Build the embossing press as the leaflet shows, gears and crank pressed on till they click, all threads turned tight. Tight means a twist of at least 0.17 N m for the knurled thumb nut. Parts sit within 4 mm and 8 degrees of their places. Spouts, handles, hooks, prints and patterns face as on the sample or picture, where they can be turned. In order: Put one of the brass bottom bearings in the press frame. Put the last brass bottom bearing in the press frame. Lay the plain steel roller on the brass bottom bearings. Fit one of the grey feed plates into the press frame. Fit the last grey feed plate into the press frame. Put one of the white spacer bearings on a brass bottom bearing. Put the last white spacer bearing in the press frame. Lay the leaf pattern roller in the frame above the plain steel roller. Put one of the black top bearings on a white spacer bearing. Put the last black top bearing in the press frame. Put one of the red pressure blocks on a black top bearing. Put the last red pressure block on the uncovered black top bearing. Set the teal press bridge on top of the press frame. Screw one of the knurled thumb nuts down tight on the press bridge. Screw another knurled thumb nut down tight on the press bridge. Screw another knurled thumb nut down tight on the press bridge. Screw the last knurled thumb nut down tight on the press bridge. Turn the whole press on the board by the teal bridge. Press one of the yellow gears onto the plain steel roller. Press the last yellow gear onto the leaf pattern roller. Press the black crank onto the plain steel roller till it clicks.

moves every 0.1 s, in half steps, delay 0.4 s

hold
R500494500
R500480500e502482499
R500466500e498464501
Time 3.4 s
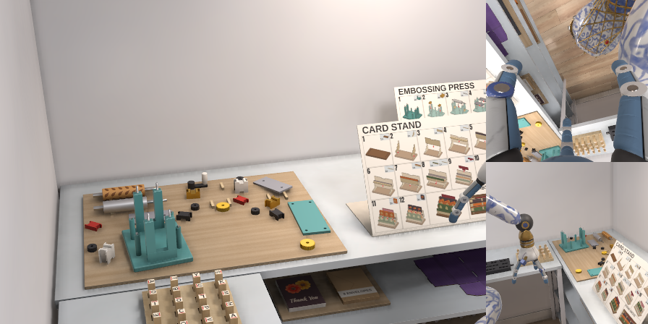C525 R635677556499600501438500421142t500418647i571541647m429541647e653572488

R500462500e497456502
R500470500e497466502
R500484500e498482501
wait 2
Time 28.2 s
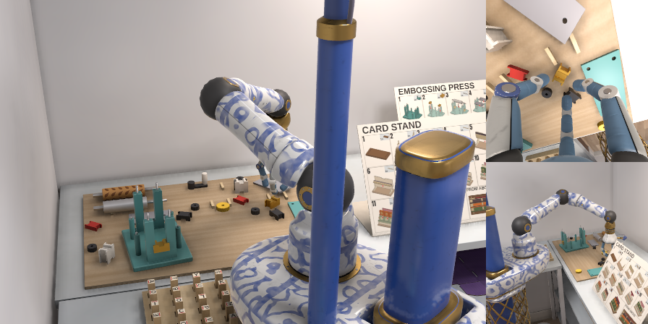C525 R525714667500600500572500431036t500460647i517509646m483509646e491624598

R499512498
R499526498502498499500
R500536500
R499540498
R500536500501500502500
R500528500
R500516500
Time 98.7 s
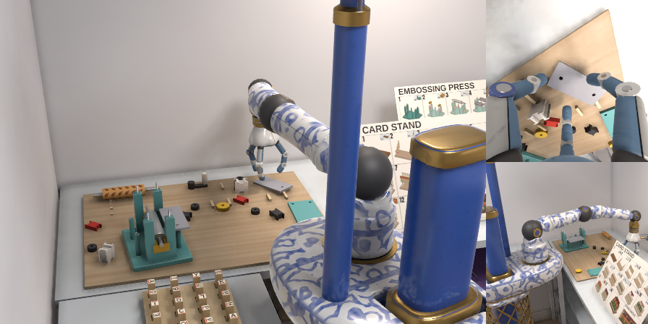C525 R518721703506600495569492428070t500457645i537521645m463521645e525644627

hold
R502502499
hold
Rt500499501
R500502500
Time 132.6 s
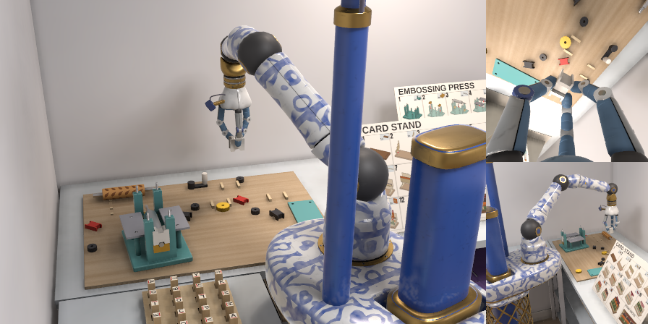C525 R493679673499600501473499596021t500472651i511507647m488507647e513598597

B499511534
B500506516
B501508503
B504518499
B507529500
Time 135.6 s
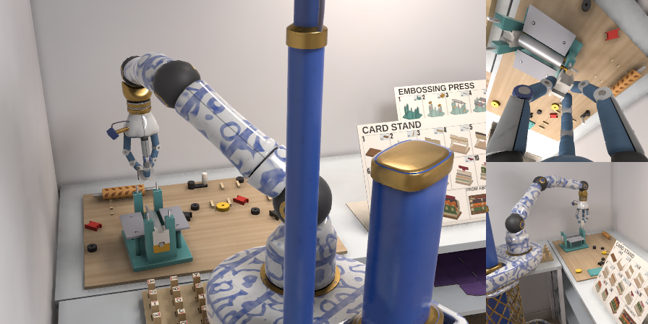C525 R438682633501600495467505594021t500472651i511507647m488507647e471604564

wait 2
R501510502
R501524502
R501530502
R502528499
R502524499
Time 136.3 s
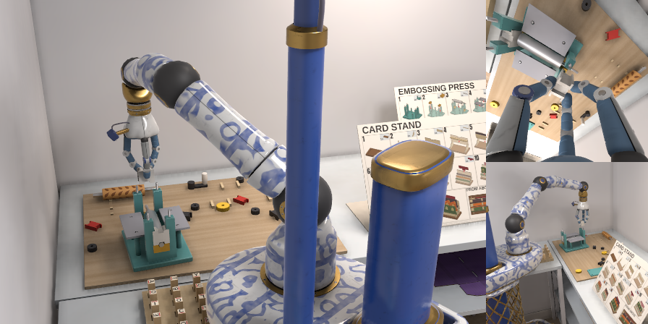C525 R438683633500600495467505594021t500472651i511507647m488507647e471604564

R500518500
hold
R501502502
hold
R500500500
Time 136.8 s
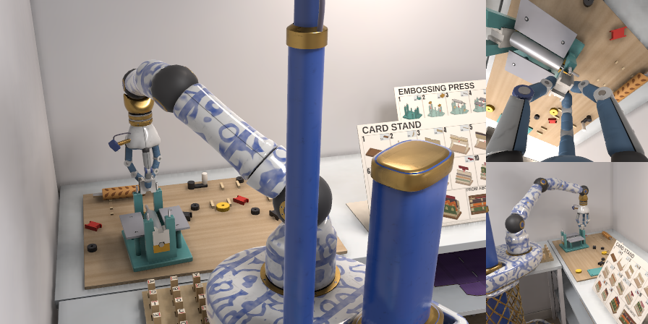C525 R438690633501600495467505594021t500472651i511507647m488507647e470606565

hold
R500510500
R500522500
R500536500
R502544499
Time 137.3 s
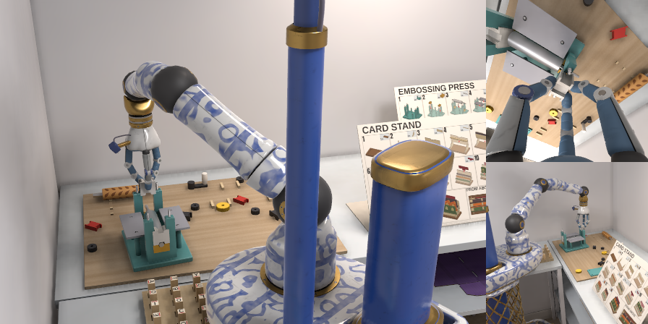C525 R438691634500600495467505594021t500472651i511507647m488507647e470607565

R500546500
R500542500
R500532500e489520502
R500520500
R502512499500500500500
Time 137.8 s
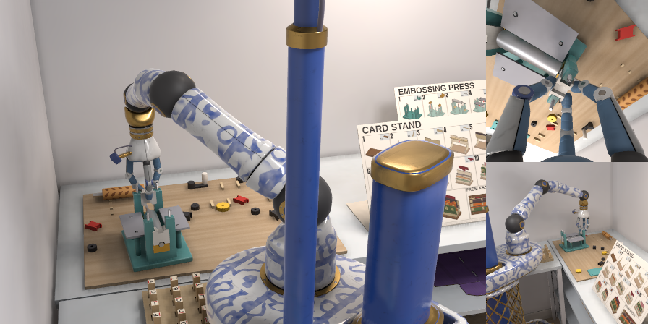C525 R438700633501600495467505594021t500472651i511507647m488507647e469610566

hold
hold
hold
hold
hold
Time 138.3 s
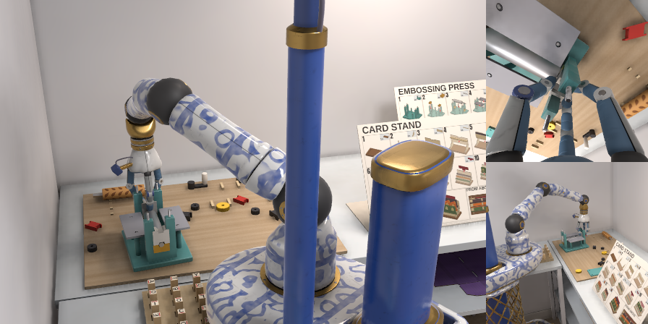C525 R438706633501600495467505594021t500472651i511507647m488507646e467614567

hold
Rt500496499i504502500m496502500
hold
Rt500496499
Rt500496498i504502499m496502499
Rt500495499i503502500m497502500
Rt500496498i502501500m499501500
Rt500495499i500500501
Rt500495498
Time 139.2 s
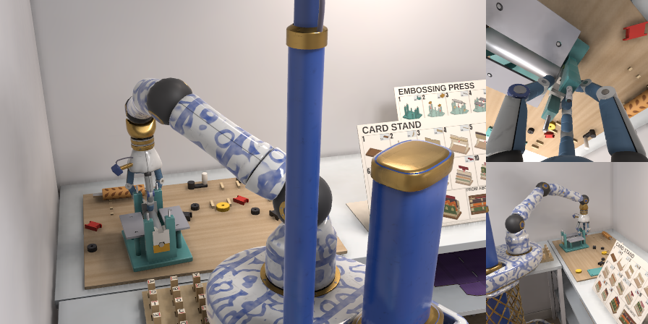C525 R438707633501600495467505594029t500468650i515509647m485508646e467614567

hold
Rt500499499
hold
hold
R500488500
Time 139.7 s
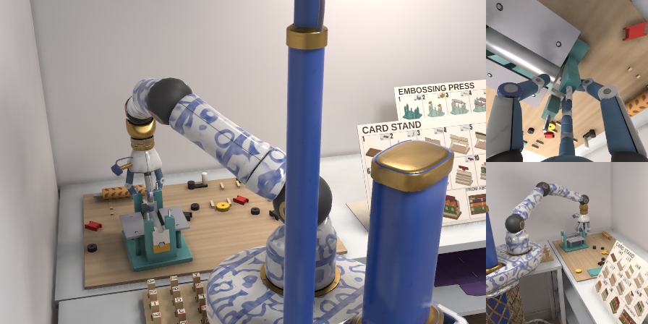C525 R438706633501600495467505594036t500461647i517510647m483510646e467614567

R500472500
R500456500
R500446500
R500440500
R500442500
R500456500
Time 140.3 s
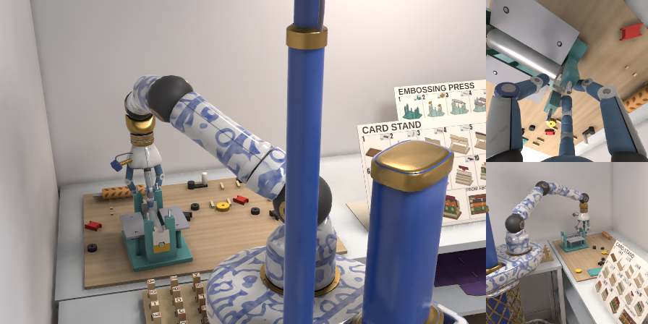C525 R438702633501600495467505594036t500460647i516509647m483510646e467612566

R500470500
R500482500
hold
R501498502
hold
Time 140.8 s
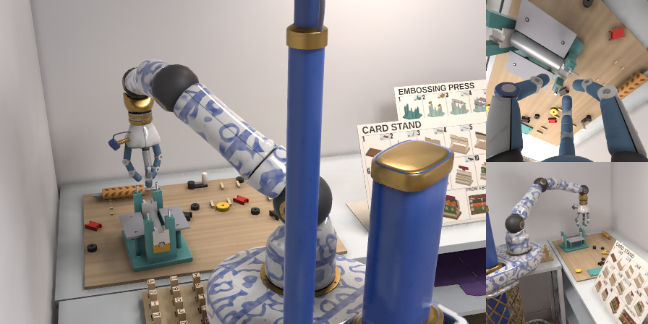C525 R438688633500600495467505594036t500460647i516509647m483510646e470606565

hold
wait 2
R500486500
R500472500
R502464499
R500466500
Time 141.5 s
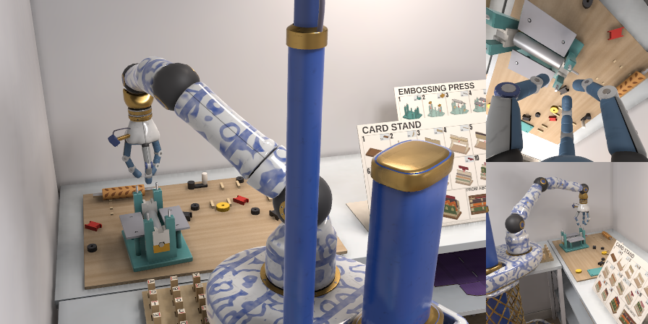C525 R438687634501600495467505594036t500460647i516509647m483510646e471605565

R500480500
R500494500
hold
hold
B500496500
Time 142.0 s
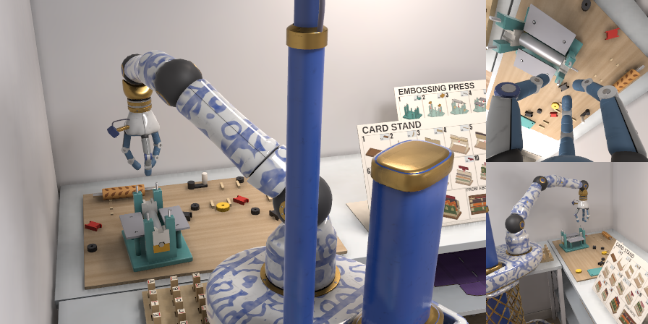C525 R438680633500600495467505594036t500460647i516509647m483510646e472603564

B499487501
B498477501
B498475501
B498482501
B498491501
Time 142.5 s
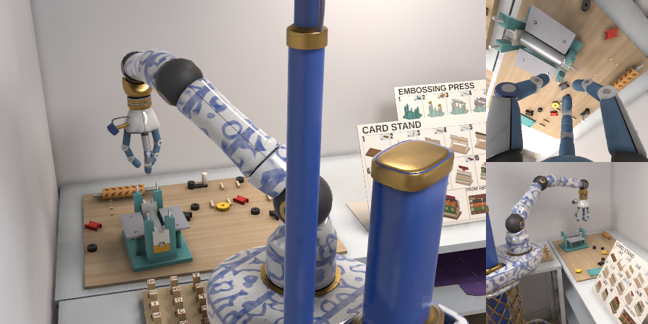C525 R439679634501600495467505594036t500460647i516509647m483510646e473603565

B497488500
B495478500
B493470500
B493470500
B495477500
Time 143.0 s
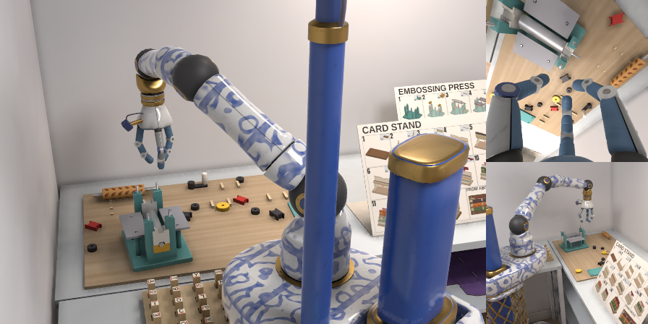C525 R446679640501600495466505594036t500460647i516509647m483510646e480603571

B498489499
B500495490
B501493474
B502487457
B502482445
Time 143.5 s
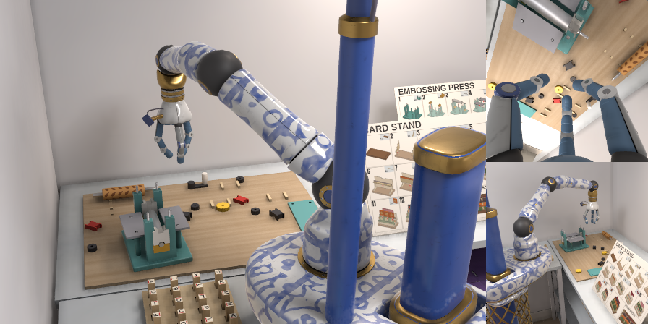C525 R458679648500600495466505594036t500460647i516509647m483510646e492603579

B502480439
B502480439
B502482446
B502486458
B501492475
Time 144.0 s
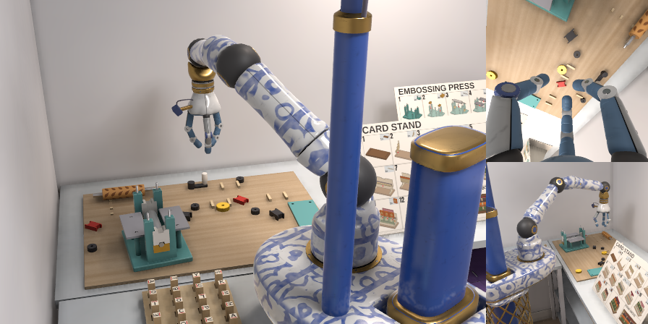C525 R480679667500600495480505598036t500460647i516509647m483510646e502603591

hold
hold
hold
hold
Rt500506500i504502500m497502501
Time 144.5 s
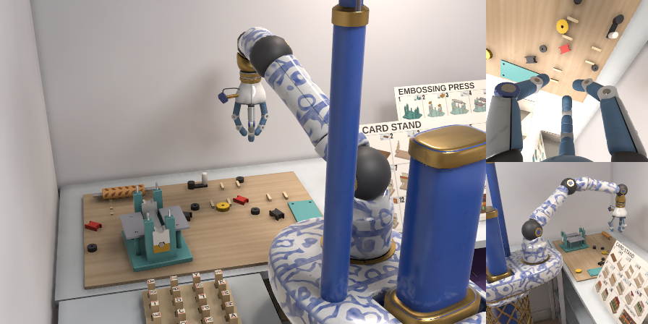C525 R507679684499600495496505600036t500460647i516509647m483510646e519603608

Rt500507501i504502499
Rt500507501i508505503
Rt500507501i508505503m499501500
Rt500509500i508505503
Rt500509499i508505502
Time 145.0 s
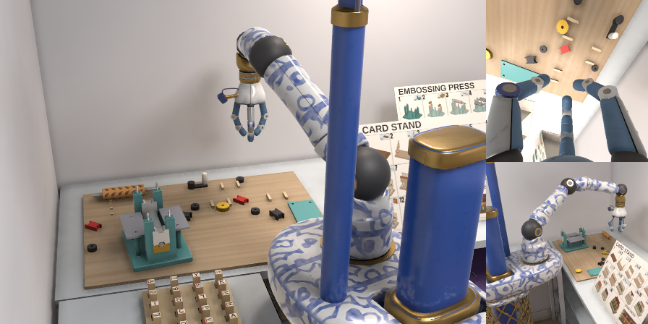C525 R506679683499600495495505600036t500463647i518510647m482510646e519603607

Ri508504501
Ri507504501
Ri506503500
Ri506503500
Ri506503500
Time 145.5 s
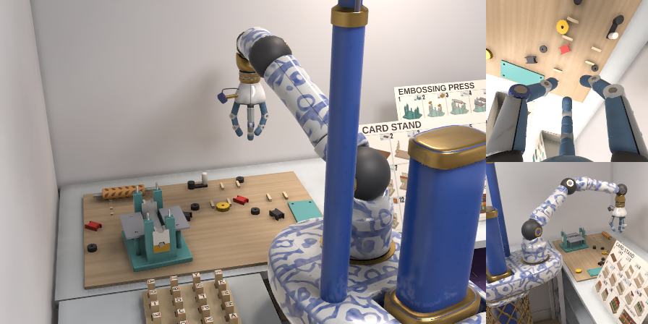C525 R506679683499600495495505600038t500476647i529517650m481511647e519603607

Ri506503500
R497500499i509505499
R490498500502496503500i508505499
R478500500505494507500i508505498
R458514500508488512500i508505498
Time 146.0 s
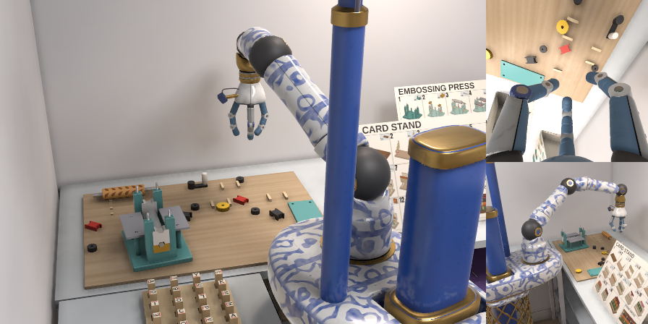C525 R506679683499600495495505600043t500477647i538522651m481512647e519603607

R438528502510482515500i509505498
R423538502514478520500i508505498
R417542504516476523500
R415544503516474523500i503502499
R412546503515474526500
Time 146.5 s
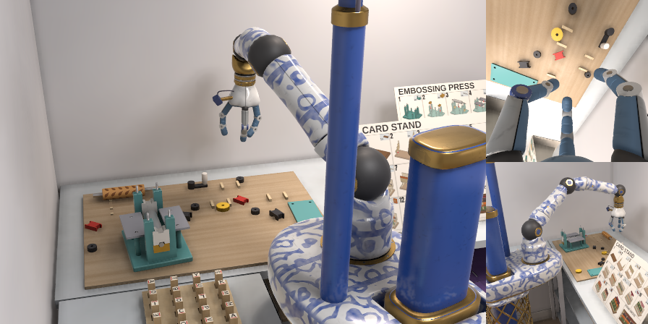C525 R499681684493600499488500599052t500477647i549528649m481512647e518602606

R412546503514474527500
R413544504513474525500e493530517
R413544504511474526500e494538523
R410546504510474529500e502546530
R414546506509476530500e505556535
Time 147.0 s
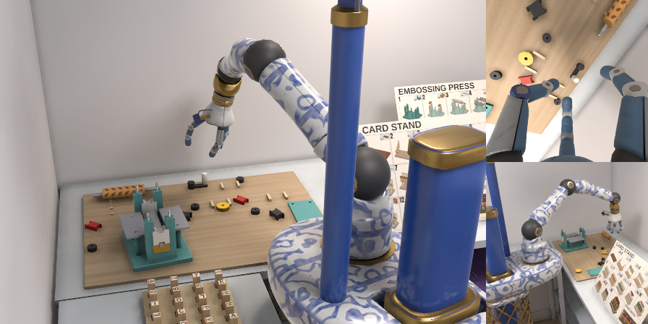C525 R475693684471596508467483593058t500477647i556532647m481512647e516605606

R416546505508476529500
R421542506507476527500
R433538505506480523500
R458534502504488517500
R482530503
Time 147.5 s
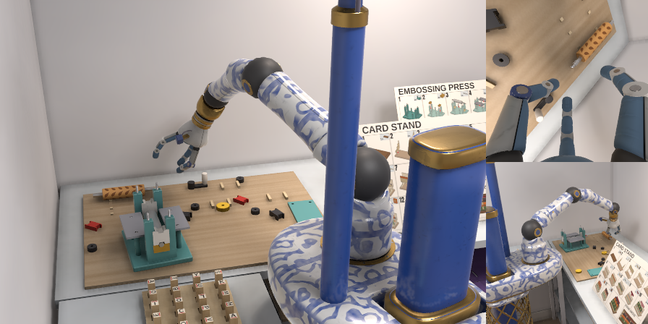C525 R451706685448585506453465581058t500477647i556533647m481512647e515617613

R496518501501498504500
R498508501
R500502500
hold
hold
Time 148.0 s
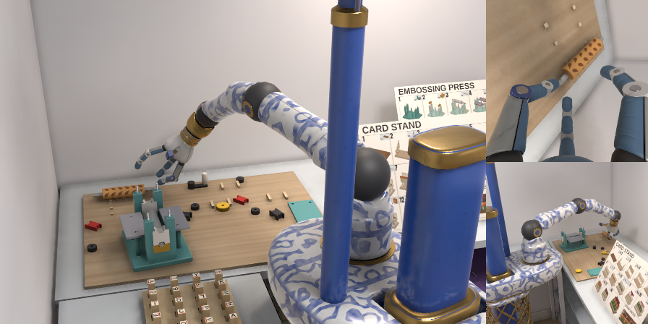C525 R438715686436577502449456573058t500477647i556533647m481512647e515634620

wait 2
R493508500501500497500
R483518500501500494500
R476528500
R474530501501500497500
R480528502
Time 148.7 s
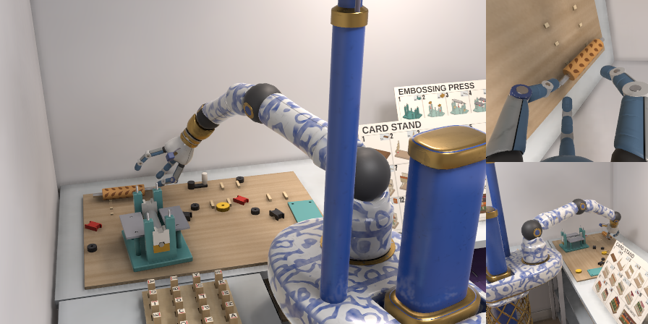C525 R438715686435576502449455573058t500477647i556533647m481512647e515635620

R483522500
R490512500
hold
hold
hold
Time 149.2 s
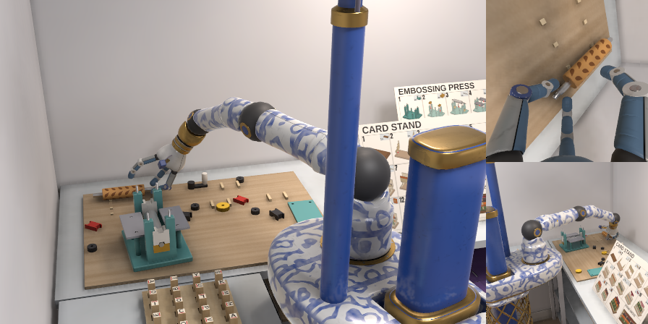C525 R432722686438578502447457573058t500477647i556533647m481512647e513648620

hold
R500500500
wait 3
Rt500508501m506496501
hold
Rt500509500
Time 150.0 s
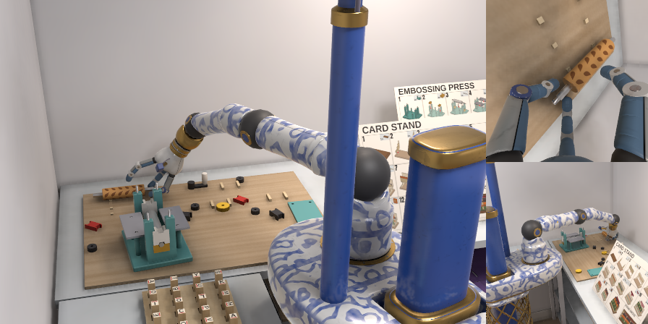C525 R431724686438578502447456573058t500477647i556533647m481512647e513651620

Rt500507499m507496499
Rt500505499m506497499
Rt500508498m508495498
Rt500510497m509494497
Rt500512495m509493496
Rt500513494m511490494
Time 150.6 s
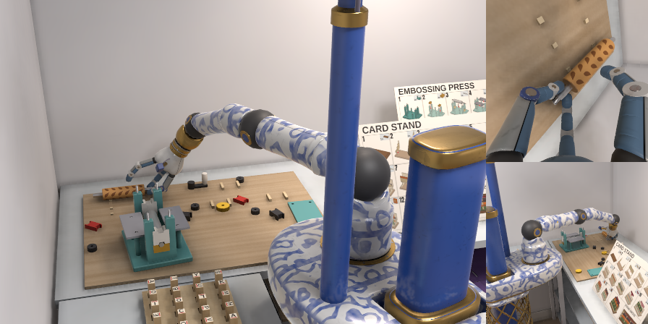C525 R431724686438578502447456573046t500487648i556533647m487508648e513651620

Rt500513492m510488493
Rt500512492
hold
R500496500
R506486498500502500500
R515476497500504500500
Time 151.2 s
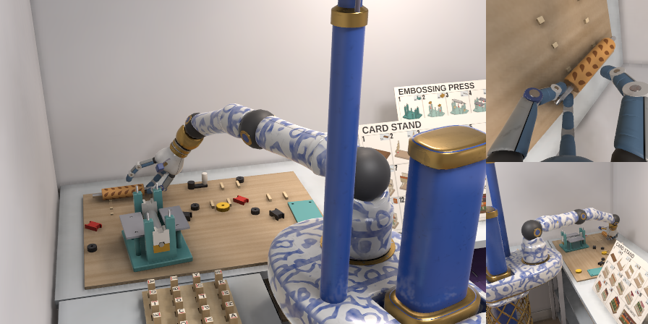C525 R431724686438578502447456573044t500491647i556533647m488510649e513651620

R531480496500508500500
R546490490500514500500
R554496487500516500500
R554496487499514498500e512434492
R554498487499514498500
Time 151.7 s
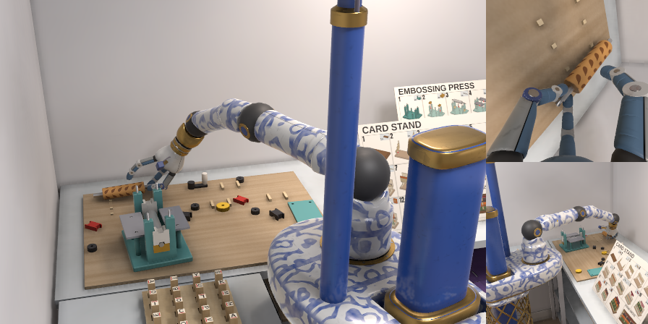C525 R432722686438578503448456574043t500493644i556533647m486510650e513645620

R553498488499512498500
R553498488499510498500
R553498488500510500500
R554498487500510500500
R554498487499510498500
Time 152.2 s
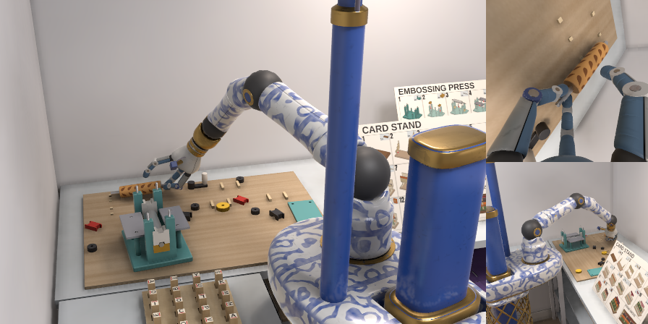C525 R446721683439578511459456580043t500494644i556533647m485509650e516624618

R553498488499508498500
R553500488500506500500
R551502489500506500500
R545504491500506500500e520484501
R529512492e509498503
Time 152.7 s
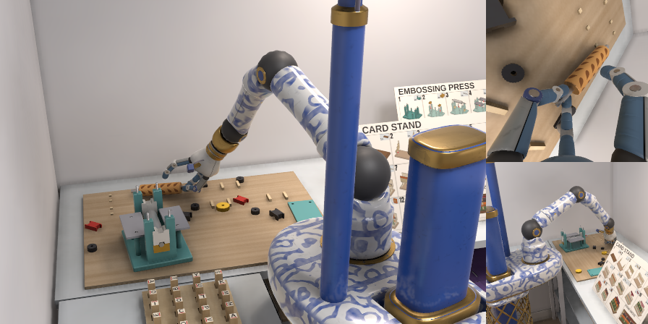C525 R460721680441579517467457584043t500495643i556533647m484509650e524613619

R512516496499502498500
R504512499
hold
R500498500
hold
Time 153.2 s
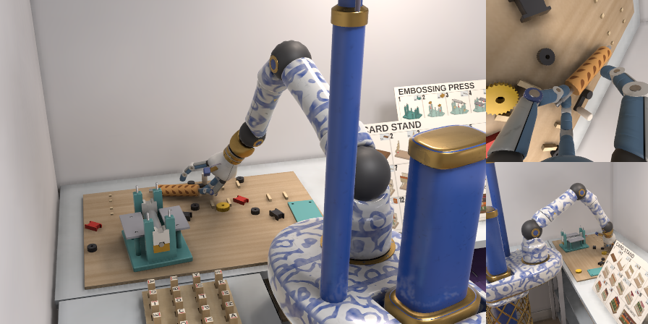C525 R472723677442579520472457586043t500496643i556533647m483508650e531609620

Rt500492500m499502498
Rt500493498m496506499
Rt500493498m496507499
Rt500493498m496506499
R500502500t500489503m497501498
